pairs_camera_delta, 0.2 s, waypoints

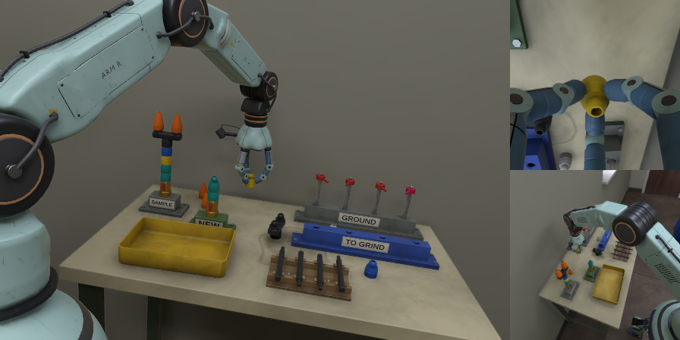R -12 21 1087, -9 92 37, 61 -24 75, 19, tips 0 -17 145, 15 9 146, -15 9 145. Base. Camera 469, 10 -95 -31

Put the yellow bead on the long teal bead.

position x=-20 y=-27 z=-40 rotation rx=-0.3 ry=-0.1 rz=+0.2 grip=-15 thumb thumb_x=+0 thumb_y=+22 thumb_z=-13 index index_x=-29 index_y=-17 index_z=-22 middle middle_x=+29 middle_y=-17 middle_z=-22
